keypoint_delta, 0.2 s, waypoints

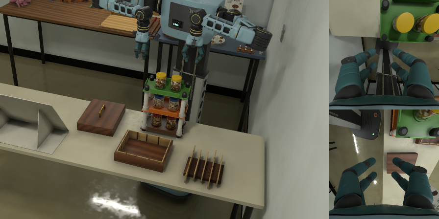R -44 877 1782, 0 100 0, -19 0 -98, 34, tips 19 -25 131, 19 25 131, -19 25 131, -19 -25 131. L 214 836 1691, 0 100 0, -98 0 19, 34, tips 18 25 131, 19 -25 131, -19 -25 131, -19 25 131. Base. Camera 1247, 5 56 82, 100 -9 0

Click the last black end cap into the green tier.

done
